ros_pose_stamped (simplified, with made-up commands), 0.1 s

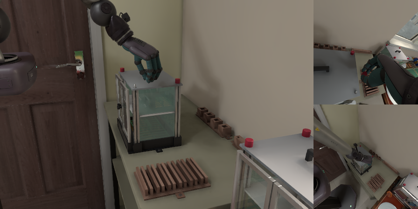R 508 -61 284, 12 13 -98, 85 -53 4, 9, tips 15 35 124, 21 58 125, 4 59 125, -13 53 122, -28 56 109. Base. Camera 282 -883 506, 27 90 -35, 96 -30 -1
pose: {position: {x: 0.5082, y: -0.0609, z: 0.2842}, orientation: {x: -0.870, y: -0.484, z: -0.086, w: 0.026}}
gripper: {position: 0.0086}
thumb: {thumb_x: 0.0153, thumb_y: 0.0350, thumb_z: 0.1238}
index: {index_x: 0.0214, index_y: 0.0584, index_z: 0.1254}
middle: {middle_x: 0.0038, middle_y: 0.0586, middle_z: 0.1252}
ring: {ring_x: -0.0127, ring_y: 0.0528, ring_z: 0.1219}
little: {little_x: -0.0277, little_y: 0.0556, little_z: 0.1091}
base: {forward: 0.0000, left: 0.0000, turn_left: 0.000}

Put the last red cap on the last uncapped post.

pose: {position: {x: 0.4688, y: -0.0361, z: 0.2939}, orientation: {x: -0.864, y: -0.496, z: -0.086, w: 0.027}}
gripper: {position: 0.0000}
thumb: {thumb_x: 0.0163, thumb_y: 0.0496, thumb_z: 0.1189}
index: {index_x: 0.0206, index_y: 0.0507, index_z: 0.1223}
middle: {middle_x: 0.0043, middle_y: 0.0527, middle_z: 0.1225}
little: {little_x: -0.0276, little_y: 0.0556, little_z: 0.1091}
base: {forward: -0.0002, left: 0.0001, turn_left: 0.000}
